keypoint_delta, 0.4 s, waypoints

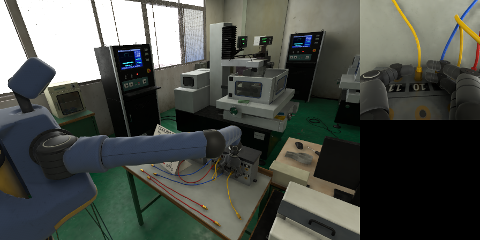R 299 876 986, -5 99 11, -75 -11 65, 25, tips 0 -25 159, 15 23 160, -15 23 160. Base. Camera 1787, -3 40 92, 100 7 0

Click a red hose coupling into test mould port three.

R498501496502500498496499504t500500499i500500500m500500500
